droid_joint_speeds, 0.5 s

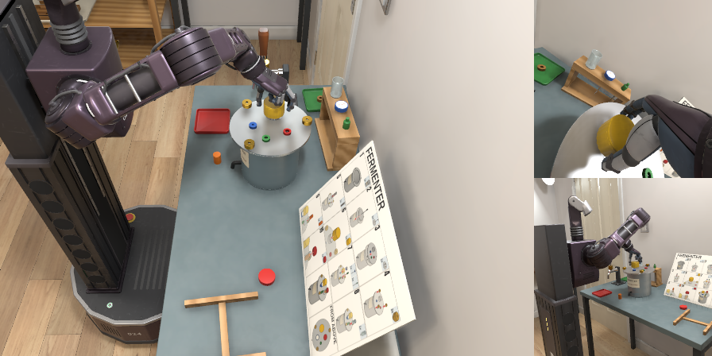R joints 124 7 -121 106 -100 66 -71, 493 44 960, -1 -1 -100, 99 -16 0, 66, tips 12 0 105, 20 79 106, 5 79 106, -8 33 53, -18 33 47. Torso joints 585. Base. Camera 453 -858 1722, 2 65 -76, 100 -2 1

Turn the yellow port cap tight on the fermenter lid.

[-0.29, 0.53, 0.21, -0.08, 0.44, -0.84, -2.47, 0.18, 0.000, 0.000, 0.000, 0.000, 0.000, 0.000, 0.000, 0.000, 0.000, 0.000, -0.001, 0.002, -0.001, 0.000, 0.004, -0.001, 0.000, 0.000, 0.000]
